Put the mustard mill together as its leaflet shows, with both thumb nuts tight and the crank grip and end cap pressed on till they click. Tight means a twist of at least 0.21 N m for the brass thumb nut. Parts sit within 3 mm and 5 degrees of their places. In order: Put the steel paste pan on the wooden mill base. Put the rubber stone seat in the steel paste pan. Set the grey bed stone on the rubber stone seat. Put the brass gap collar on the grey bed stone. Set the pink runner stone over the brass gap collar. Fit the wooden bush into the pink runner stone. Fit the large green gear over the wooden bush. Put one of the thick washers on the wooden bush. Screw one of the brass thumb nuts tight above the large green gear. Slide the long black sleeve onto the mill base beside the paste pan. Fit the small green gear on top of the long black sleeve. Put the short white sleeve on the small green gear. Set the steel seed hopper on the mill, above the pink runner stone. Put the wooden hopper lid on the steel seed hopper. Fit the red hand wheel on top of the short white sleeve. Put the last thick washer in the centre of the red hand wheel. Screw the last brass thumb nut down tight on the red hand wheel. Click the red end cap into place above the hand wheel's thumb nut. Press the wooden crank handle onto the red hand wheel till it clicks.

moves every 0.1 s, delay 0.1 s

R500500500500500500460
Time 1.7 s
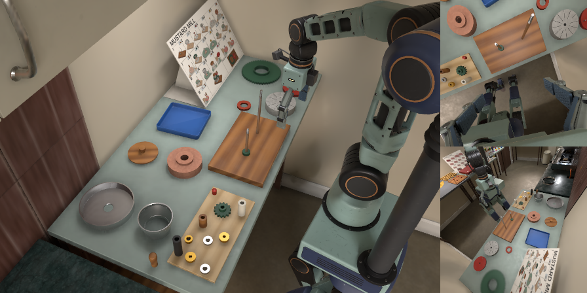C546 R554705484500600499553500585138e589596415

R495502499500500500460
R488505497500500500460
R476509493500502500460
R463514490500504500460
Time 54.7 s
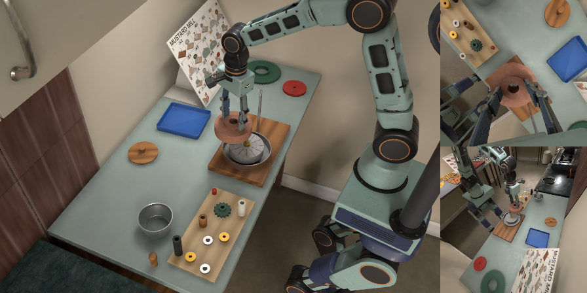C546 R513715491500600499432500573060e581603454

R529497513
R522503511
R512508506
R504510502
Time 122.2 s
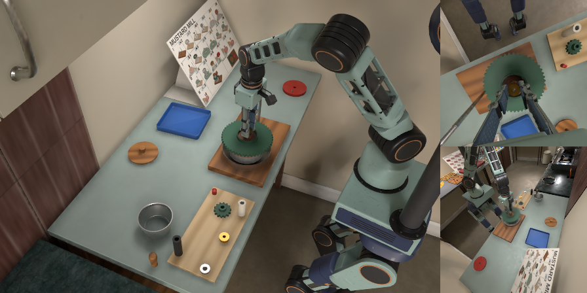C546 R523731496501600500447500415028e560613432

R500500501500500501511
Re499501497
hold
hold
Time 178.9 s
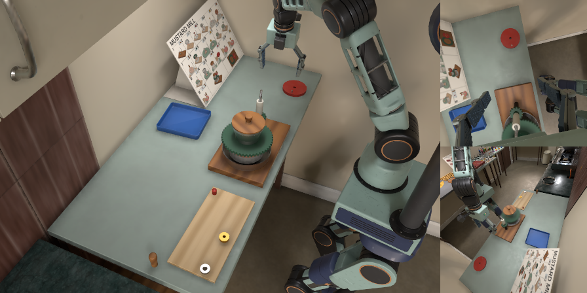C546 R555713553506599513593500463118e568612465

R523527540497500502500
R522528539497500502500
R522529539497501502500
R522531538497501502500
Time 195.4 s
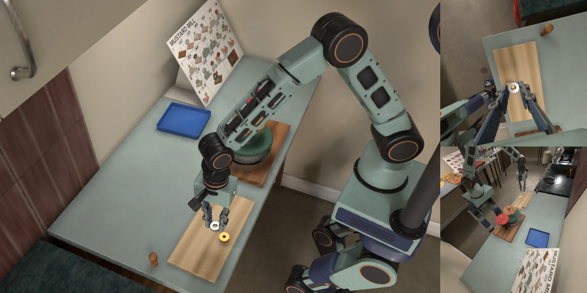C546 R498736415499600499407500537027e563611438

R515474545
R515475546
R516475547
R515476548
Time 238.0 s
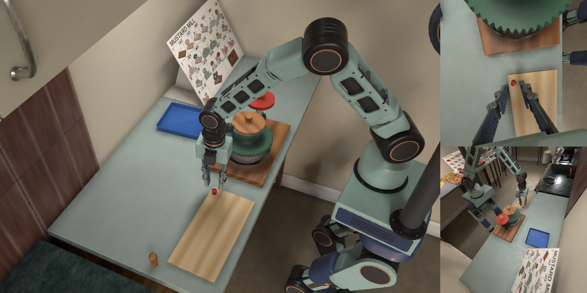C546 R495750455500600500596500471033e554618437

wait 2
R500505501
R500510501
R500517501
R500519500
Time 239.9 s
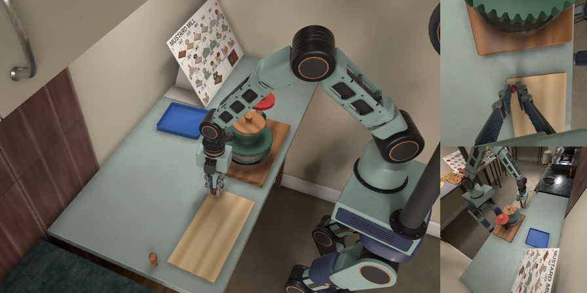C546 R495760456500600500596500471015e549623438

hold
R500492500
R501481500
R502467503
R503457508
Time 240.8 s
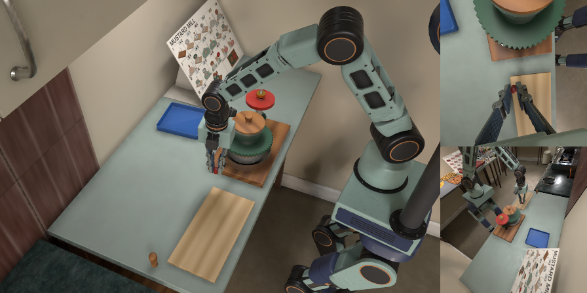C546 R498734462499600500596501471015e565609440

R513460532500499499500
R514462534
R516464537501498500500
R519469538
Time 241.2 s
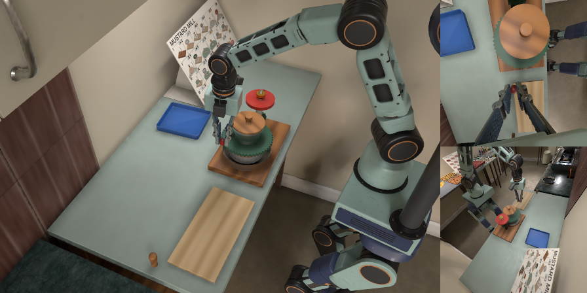C546 R503716476500600500596500473015e575604444

R521473540500499499500
R522475542500499499500
R524479542500498499500
R527483543501498500500
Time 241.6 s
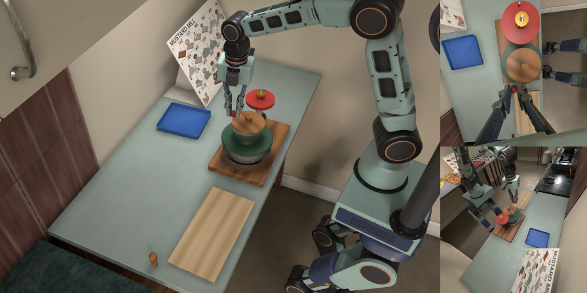C546 R511705492500600500597500475015e580602448

R528488543501498500500
R529492543
R531498542500499499500
R529504538500498499500
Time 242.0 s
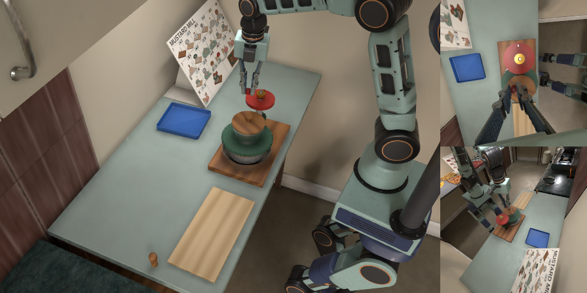C546 R525699513500600500597500477015e584602454

R522507528
R514507517
R507504508501500500500
R503502503
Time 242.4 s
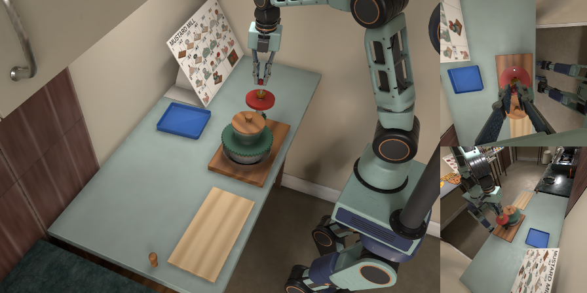C546 R534702524500600500598500479015e583603457

hold
R500500500
hold
hold
hold
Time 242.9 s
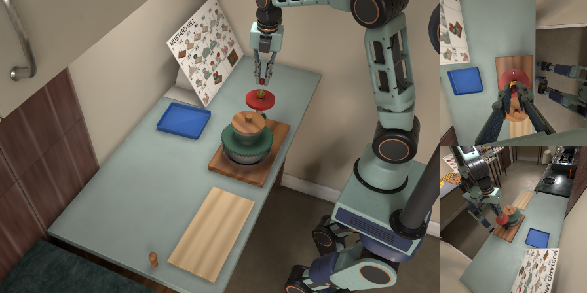C546 R534702524500600500598500479015e583602457

R499504496
R499508492
R499510494
R500510498
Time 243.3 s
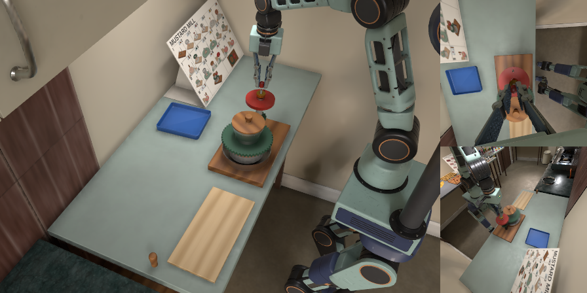C546 R534705522500600501598500479015e583602457

R500511500
R500511500
R500509500
R500508500
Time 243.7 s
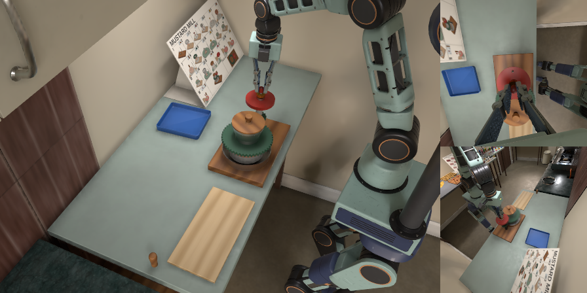C546 R534709522500600500598500479015e582603458

R500506500
R500507500
hold
hold
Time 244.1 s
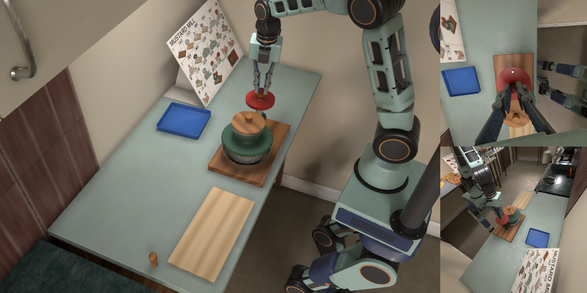C546 R534710522500600500598501479015e582603458

R500502500
R500498500
R500497500
hold
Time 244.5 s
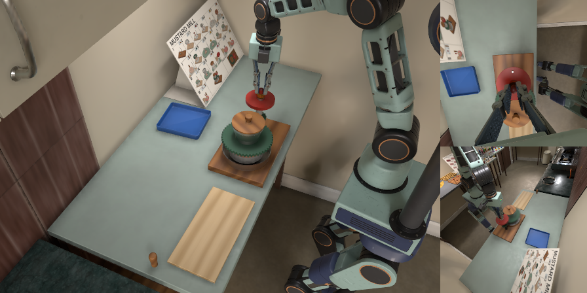C546 R534710522500600500598500479015e582603458

hold
R500498500
R500499500500500500513
R500500500
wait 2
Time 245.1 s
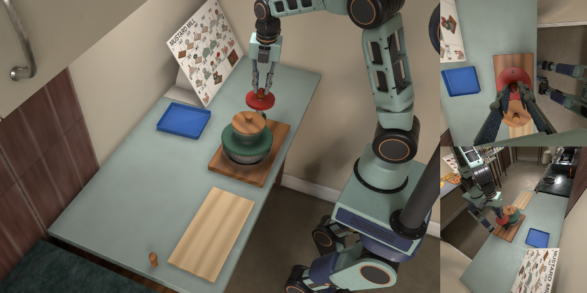C546 R534710522500600500598500479028e582603458

hold
hold
R500492500
R500483499
R498478496
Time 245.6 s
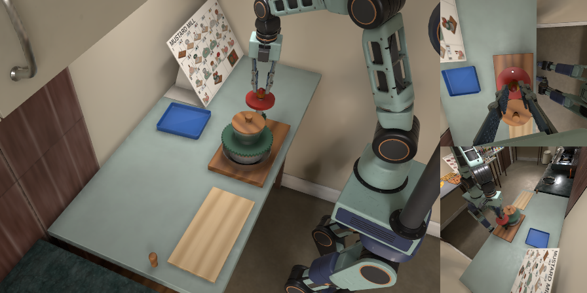C546 R534706522500600500598500479028e583603457

R494479490500500500514
R485486478
R478495465
R473503457500499500500
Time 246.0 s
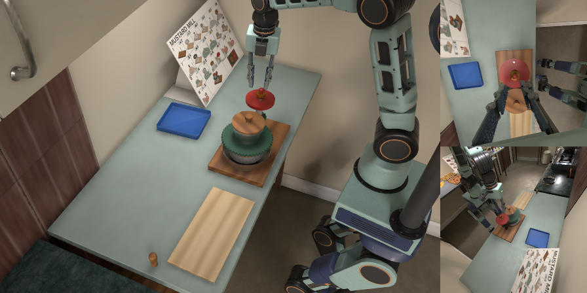C546 R528700513500600500598500479043e586601453

R471506455
R471509454499499500500
R471511454499499500500e490502487
R472512455
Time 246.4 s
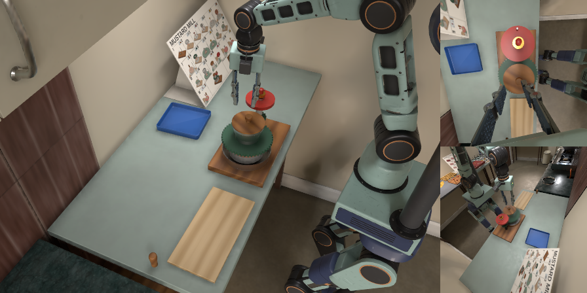C546 R516704493500600500598500481042e584601448

R472513454500499500500
R472513455
R471514455499499501500
R471514455499498501500
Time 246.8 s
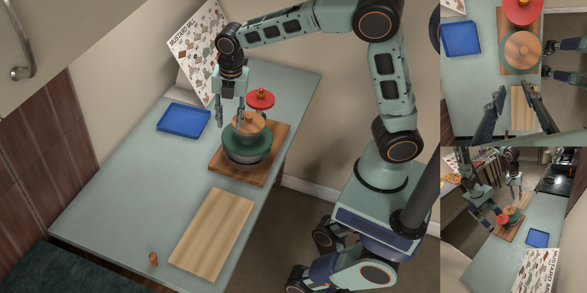C546 R503710473500600501598500482042e577603443

R472515455
R472515456
R472516455
R472516456500499501500
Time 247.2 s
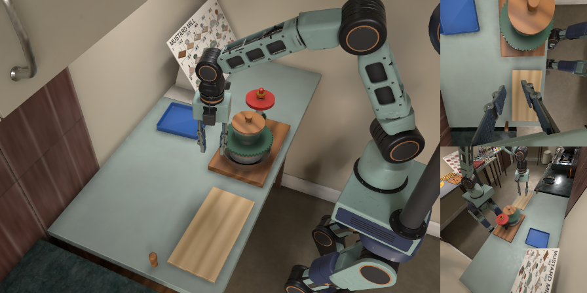C546 R491716453501600500599500483042e568608437

R473516456
R473516456499499500500
R472517457499499500500
R473518457499499501500
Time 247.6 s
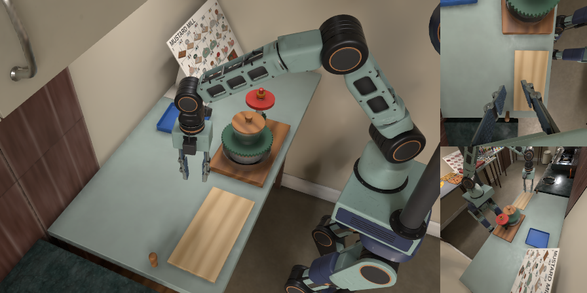C546 R479724434501600500599499485042e558615430

R473518456
R473518457500499501500
R472520457500498501500
R473521457
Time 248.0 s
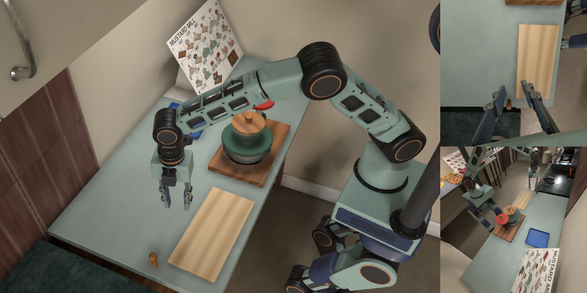C546 R467732415501600501599499486042e547627421

R474521459
R475522460499499501500
R477523464
R483521473
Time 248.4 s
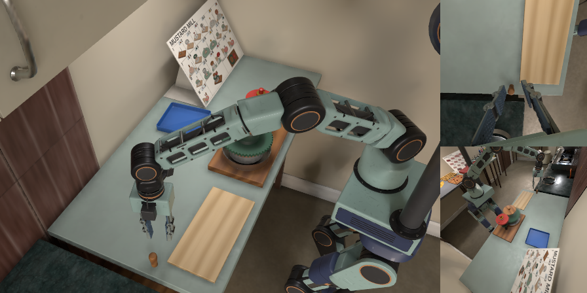C546 R457742397501600500599499488042e538644413

R490515485
R495508494
R498504498
hold
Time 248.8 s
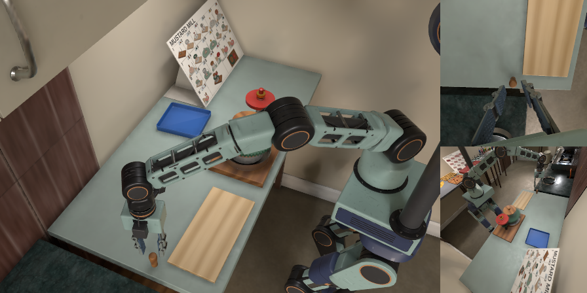C546 R454746393500600500599500488042e535650412

hold
hold
hold
hold
R500504502
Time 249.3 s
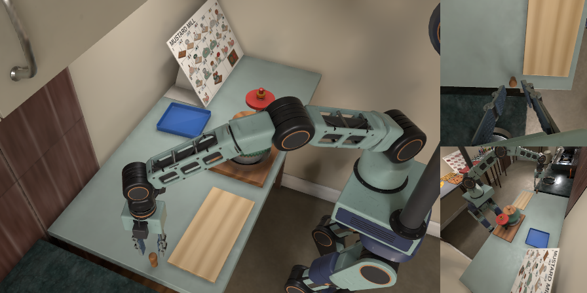C546 R454746393500600500599500488042e536649412

R499510503
R499517502
R499520500
R500517500
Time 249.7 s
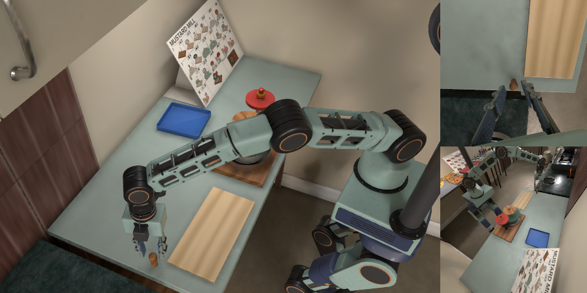C546 R454753394500600500599500488042e534652412

R500512501
R500506500
R500503500
hold
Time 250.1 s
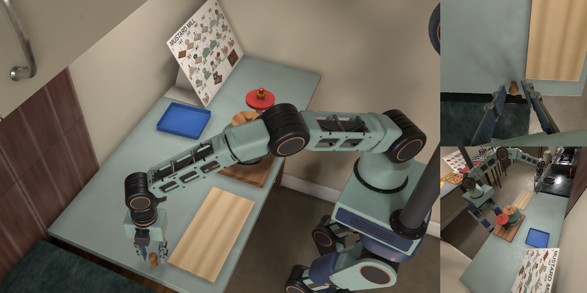C546 R454756394500600500599500488042e534654411

R500500500500500500460
R500500500500500500460
R500500500500500500461
hold
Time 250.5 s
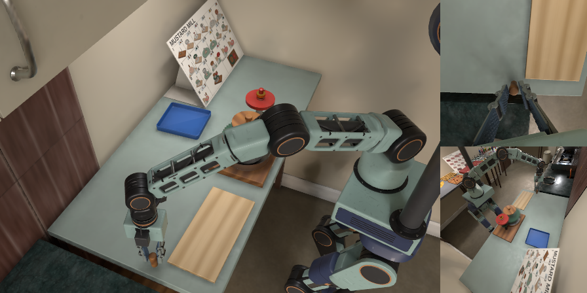C546 R454756394500600500599500488023e534654411

hold
hold
hold
hold
R500492501
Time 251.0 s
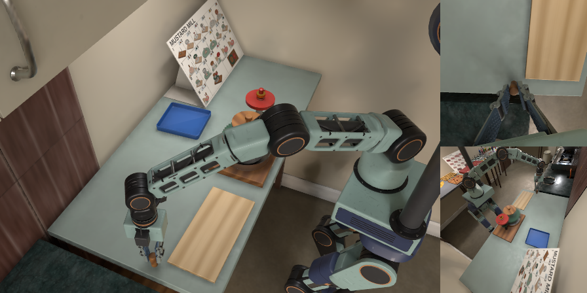C546 R454756394500600500599500488022e534654411

R502483503
R507471510
R512464519
R517462528
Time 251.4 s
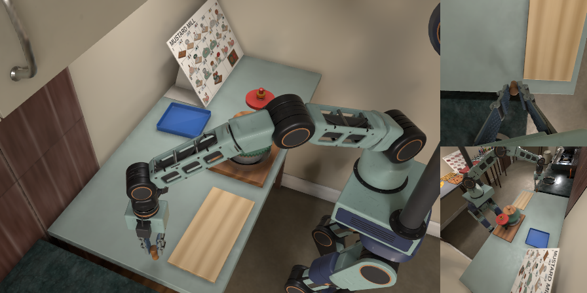C546 R456745398499600500599501488022e538644414

R521465534
R523469536
R523471537
R524473538
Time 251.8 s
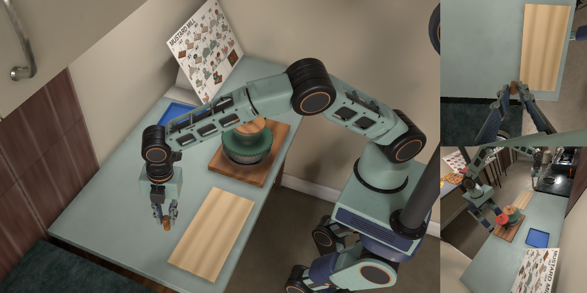C546 R466731414499600499599501487022e547627421

R525474539
R525475541
R525477542501500499500
R525478541
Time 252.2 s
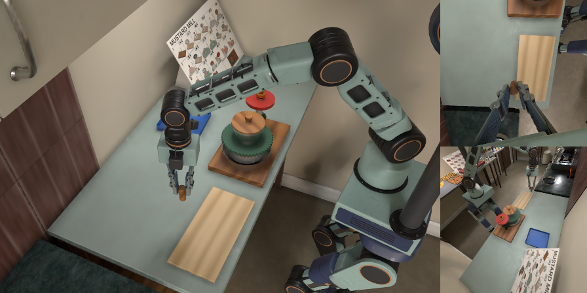C546 R476720431499600500599501488022e558615429

R525479541
R526480542
R527481543
R526481542
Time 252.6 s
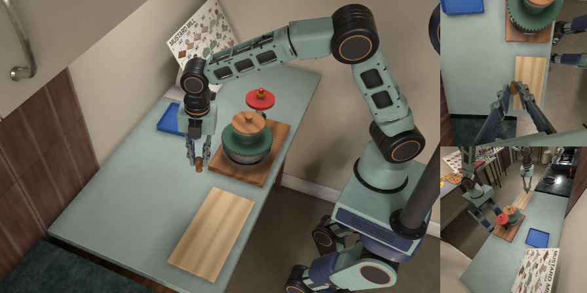C546 R488711450499600500599501488022e569608437

R526482542
R526482543
R526483543
R526485542
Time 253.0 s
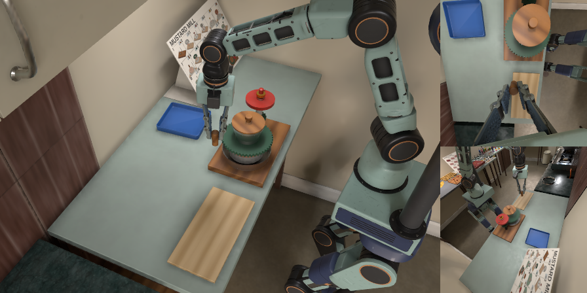C546 R499703468499600499599501488022e578603442

R526485543
R527486543
R527487543
R527488543501500499500
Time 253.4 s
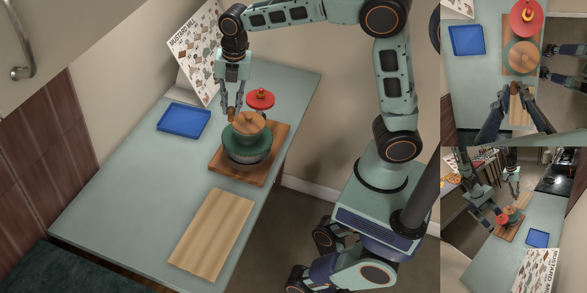C546 R511697487499600499599501488022e584601447

R527488544
R527489544
R528490545
R527492544
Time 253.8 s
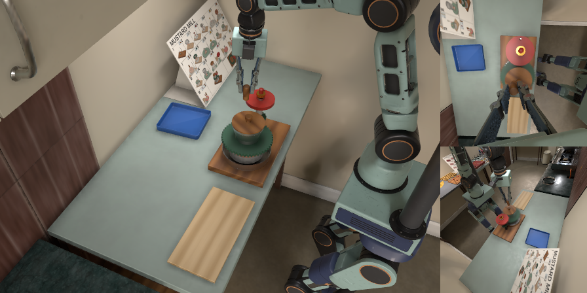C546 R523692506500600500599500488022e587600451

R527494544
R527496544
R525497541
R519499530e493504509
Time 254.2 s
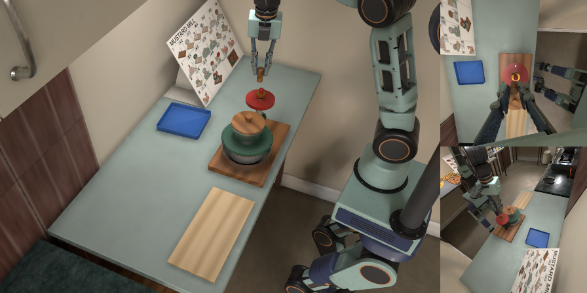C546 R533690523500600499599500488022e586601455

R512500519
R505500509
R503500505
hold
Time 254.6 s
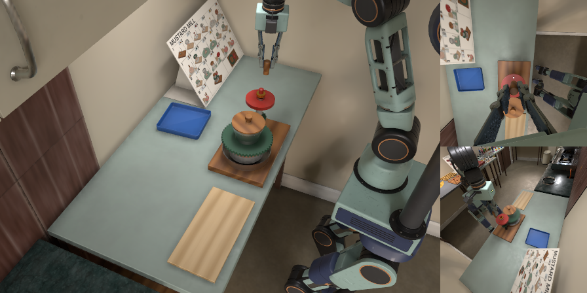C546 R538690531500600500599500488022e584602459

hold
hold
hold
hold
R500507499
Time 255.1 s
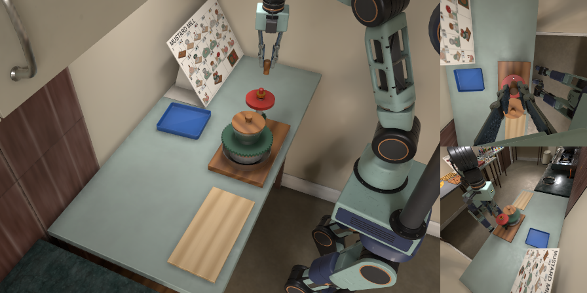C546 R538690531500600500599500488022e584602459

R500515499
R499523499
R499528499
R500526499
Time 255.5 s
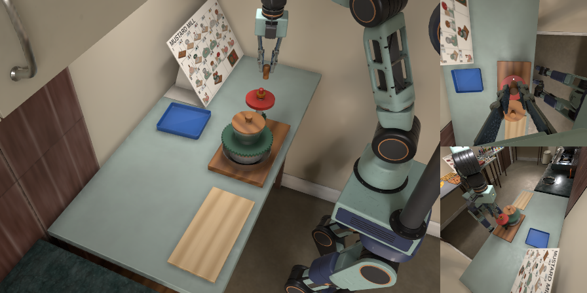C546 R537698530500600500599500488022e582603460

R500520499
R500513500
R500511500
R500511500
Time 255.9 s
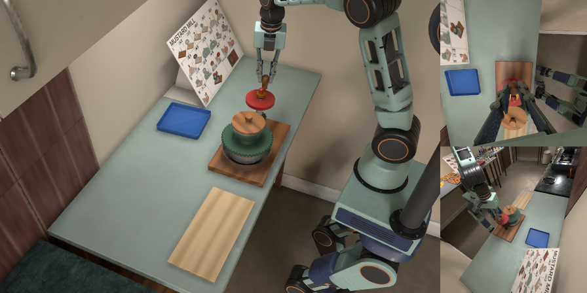C546 R537706530500600500599500488022e580604461

R500511500
R500509500
R500507500
R500508499
